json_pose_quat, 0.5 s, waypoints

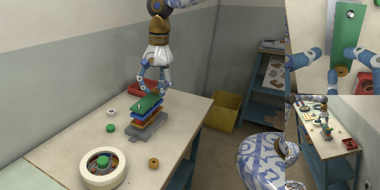R 508 98 147, 1 0 -100, 91 -42 1, 40, tips 0 -28 146, 24 14 146, -24 14 147. Base. Camera 252 610 431, 46 -75 -47, -86 -52 0
{"arm": {"position": [0.508, 0.098, 0.147], "rotation": [0.005, 0.843, 0.538, 0.003], "gripper": 0.040, "thumb": [0.000, -0.028, 0.146], "index": [0.024, 0.014, 0.146], "middle": [-0.024, 0.014, 0.147]}, "base": [0.000, 0.000, 0.000]}

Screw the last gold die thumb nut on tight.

{"arm": {"position": [0.447, 0.209, 0.147], "rotation": [0.003, 0.603, 0.798, 0.001], "gripper": 0.042, "index": [0.024, 0.014, 0.147], "middle": [-0.025, 0.015, 0.146]}}
